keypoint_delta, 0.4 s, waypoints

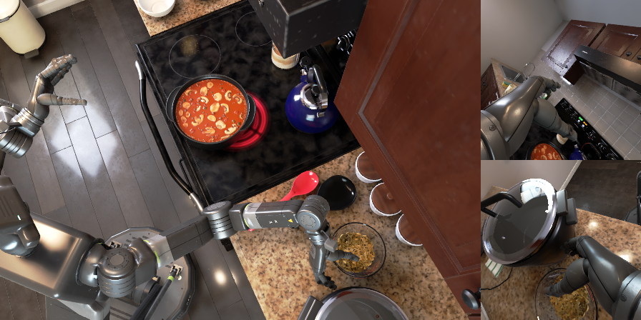R 233 1200 119, 78 56 -28, -59 49 -65, 88, tips 15 -5 124, 21 99 125, 4 98 125, -12 99 122, -28 99 105. L -459 892 564, 96 2 28, 26 33 -91, 96, tips 15 12 123, 21 -106 124, 4 -106 125, -13 -107 122, -28 -104 102. Camera 1344, -4 93 36, 100 4 0

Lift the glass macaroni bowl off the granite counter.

R503505505487511485513490514t500514500i500487500m500488500r500488500l501492503 L500500500500500500500500500
